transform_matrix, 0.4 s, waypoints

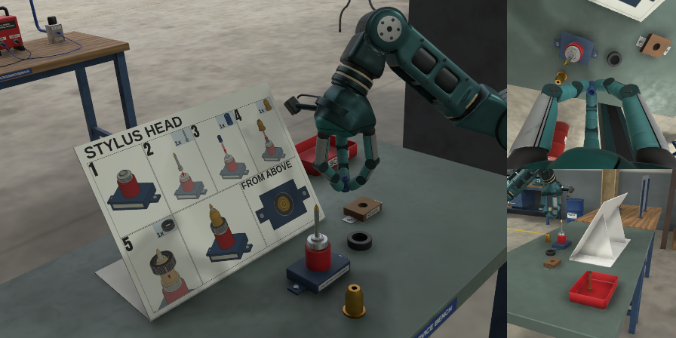R 455 351 1031, -1 0 -100, -27 -96 1, 9, tips 0 -13 152, 11 6 152, -11 6 152. Camera -39 997 1448, 67 -60 -43, -69 -71 -8
matrix: 0.963 -0.268 -0.006 0.455 -0.268 -0.963 -0.005 0.351 -0.004 0.006 -1.000 1.031; gripper: 0.009; thumb: 0.000 -0.013 0.152; index: 0.011 0.006 0.152; middle: -0.011 0.006 0.152

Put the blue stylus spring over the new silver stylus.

matrix: 0.966 -0.258 0.001 0.474 -0.258 -0.966 -0.004 0.401 0.001 0.003 -1.000 1.030; gripper: 0.000; thumb: 0.000 -0.003 0.147; index: -0.001 -0.001 0.145; middle: 0.002 -0.001 0.144
